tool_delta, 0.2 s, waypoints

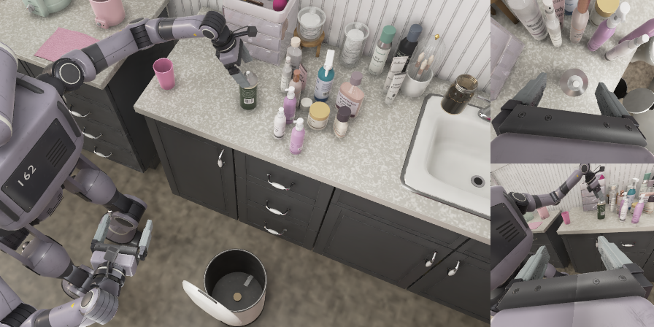R -298 1010 398, 11 22 97, 99 4 -12, 94. L -13 1093 948, 44 90 -4, -9 0 -100, 94. Camera 2074, -1 87 49, 100 1 0

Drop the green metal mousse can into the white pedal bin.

R500500500 L491504532500500500500
